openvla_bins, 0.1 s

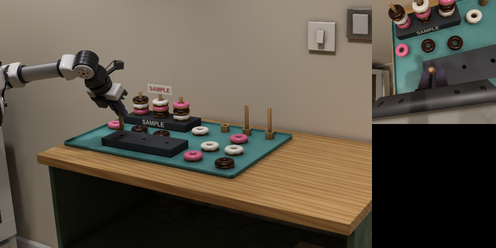R -201 -37 1923, 38 59 71, 83 13 -55, 11. Camera 624, -5 -95 -29

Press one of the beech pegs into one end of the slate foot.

128 128 128 128 128 128 1
